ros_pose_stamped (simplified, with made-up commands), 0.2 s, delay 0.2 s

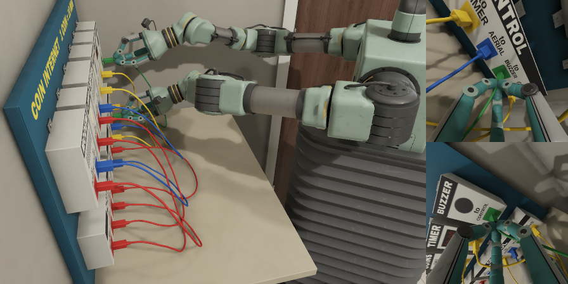R 768 43 1105, 78 55 -31, -25 -18 -95, 1, tips 0 -9 145, 8 2 147, -8 3 147. L 737 91 945, 78 54 -31, 26 17 95, 1, tips 0 9 145, 7 -3 148, -8 -4 147. Base. Camera 148 862 1504, 29 -76 -58, -93 -36 0
right_pose: {position: {x: 0.7679, y: 0.0425, z: 1.1048}, orientation: {x: -0.717, y: 0.373, z: -0.271, w: 0.523}}
right_gripper: {position: 0.0013}
right_thumb: {thumb_x: 0.0000, thumb_y: -0.0093, thumb_z: 0.1455}
right_index: {index_x: 0.0079, index_y: 0.0024, index_z: 0.1473}
right_middle: {middle_x: -0.0077, middle_y: 0.0033, middle_z: 0.1468}
left_pose: {position: {x: 0.7366, y: 0.0906, z: 0.9451}, orientation: {x: 0.378, y: 0.716, z: 0.520, w: 0.273}}
left_gripper: {position: 0.0014}
left_thumb: {thumb_x: 0.0000, thumb_y: 0.0089, thumb_z: 0.1448}
left_index: {index_x: 0.0073, index_y: -0.0033, index_z: 0.1479}
left_middle: {middle_x: -0.0082, middle_y: -0.0041, middle_z: 0.1469}
base: {forward: 0.0000, left: 0.0000, turn_left: 0.000}

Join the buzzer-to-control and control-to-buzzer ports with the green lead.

right_pose: {position: {x: 0.7777, y: 0.0514, z: 1.1022}, orientation: {x: -0.717, y: 0.373, z: -0.271, w: 0.523}}
right_gripper: {position: 0.0000}
right_thumb: {thumb_x: 0.0000, thumb_y: -0.0073, thumb_z: 0.1443}
right_index: {index_x: -0.0024, index_y: -0.0016, index_z: 0.1421}
right_middle: {middle_x: 0.0003, middle_y: -0.0005, middle_z: 0.1427}
left_pose: {position: {x: 0.7507, y: 0.1073, z: 0.9459}, orientation: {x: 0.377, y: 0.716, z: 0.520, w: 0.272}}
left_gripper: {position: 0.0000}
left_thumb: {thumb_x: 0.0000, thumb_y: 0.0047, thumb_z: 0.1432}
left_index: {index_x: -0.0052, index_y: 0.0029, index_z: 0.1412}
left_middle: {middle_x: 0.0028, middle_y: 0.0021, middle_z: 0.1413}
base: {forward: -0.0001, left: -0.0001, turn_left: -0.001}
